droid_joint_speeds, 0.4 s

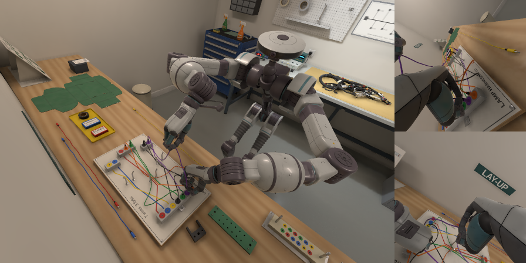R joints 131 26 -82 90 -123 81 -116, 884 4 259, 14 0 -99, 99 0 14, 0, tips 25 56 133, 28 72 135, 9 56 79. L joints 115 41 -81 83 103 -50 -62, 898 104 75, 43 -5 -90, -1 100 -6, 0, tips 23 -49 134, 27 -67 137, 9 -55 79. Torso joints 356. Base. Camera 1207 352 777, -59 -45 -67, -68 72 11

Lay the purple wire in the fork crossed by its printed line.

[0.00, -0.01, 0.00, -0.01, 0.00, -0.01, -0.01, 1.00, 0.000, 0.000, 0.000, 0.000, 0.000, 0.000, 0.000, 0.000, 0.000, -0.04, -0.01, 0.01, -0.03, 0.00, 0.02, -0.03, 1.00, 0.000, 0.000, 0.000, 0.000, 0.000, 0.000, 0.000, 0.000, 0.000, -0.001, 0.000, 0.000, 0.000]
